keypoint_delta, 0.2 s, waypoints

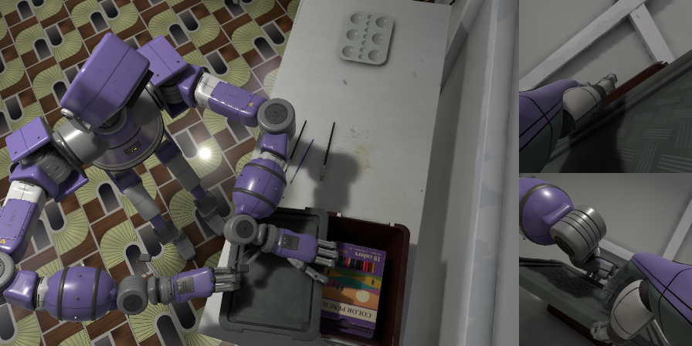R -182 1078 214, 61 77 19, 78 -63 1, 31, tips 15 24 125, 21 69 126, 4 70 125, -12 71 122. L 32 1122 250, 45 89 -10, -87 46 17, 0, tips 64 -95 80, 23 -81 105, 5 -84 112, -14 -79 105. Camera 1265, -9 91 41, 100 10 0

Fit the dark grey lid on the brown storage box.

R550499502515490497491508496t503517496i500500500m500500500r500500500 L542498493501500496501499495t500500500i500508497m500500500r501504499
